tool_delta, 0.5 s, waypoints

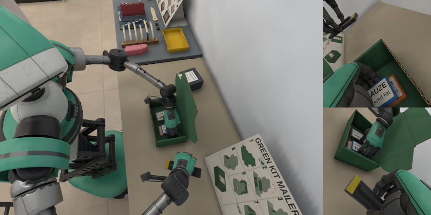R 97 707 130, 21 98 -5, 23 0 97, 33, tips 15 21 125, 21 68 125, 5 69 125, -12 69 121, -27 65 109. L 49 815 347, 1 100 0, -19 0 98, 50, tips 15 -12 124, 21 -77 125, 4 -77 125, -13 -76 122, -27 -73 109. Base. Camera 1645, 2 86 51, 100 -2 0

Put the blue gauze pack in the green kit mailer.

R500500500500500500485t501523495i500488497m500494498r499497499l500501500 L500501498500500500486t498477496i500512498m500508498r500503499l500500500 B500500500
